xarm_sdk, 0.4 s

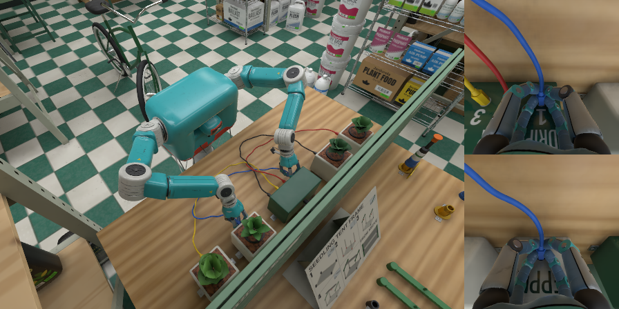R 534 -241 874, 36 -3 -93, 71 66 25, 11, tips 0 -11 122, 10 0 122, 0 13 122, -16 0 123. L 556 92 873, 36 -2 -93, -61 75 -25, 11, tips 0 9 123, 11 0 123, 0 -16 122, -13 0 122. Base. Camera 770 -479 1791, -43 41 -80, 72 69 -3
right.set_servo_cartesian([533.9, -241.4, 873.9, 164.9, 14.8, 129.0])
right.set_gripper_position(75)
right.move_thumb(0.0, -11.5, 122.3)
right.move_index(9.9, 0.0, 122.2)
right.move_middle(0.0, 13.0, 122.3)
right.move_ring(-16.1, 0.0, 122.6)
left.set_servo_cartesian([555.7, 92.2, 873.4, -164.9, 14.7, -137.0])
left.set_gripper_position(77)
left.move_thumb(0.0, 9.3, 122.8)
left.move_index(11.2, 0.0, 122.5)
left.move_middle(0.0, -15.5, 122.3)
left.move_ring(-13.0, 0.0, 122.5)
base.move(0.0, 0.0, 0.0)

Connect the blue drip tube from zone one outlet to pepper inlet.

right.set_servo_cartesian([541.9, -242.0, 873.9, 164.3, 15.1, 128.7])
right.set_gripper_position(0)
right.move_thumb(0.0, 11.9, 105.9)
right.move_index(-22.0, 0.0, 95.3)
right.move_middle(0.0, -20.9, 95.3)
right.move_ring(17.8, 0.0, 96.6)
left.set_servo_cartesian([565.8, 91.6, 873.5, -164.0, 15.1, -136.7])
left.set_gripper_position(0)
left.move_thumb(0.0, -15.8, 103.8)
left.move_index(-22.4, 0.0, 93.7)
left.move_middle(0.0, 19.1, 95.5)
left.move_ring(21.9, 0.0, 94.1)
base.move(0.1, 0.0, 0.0)
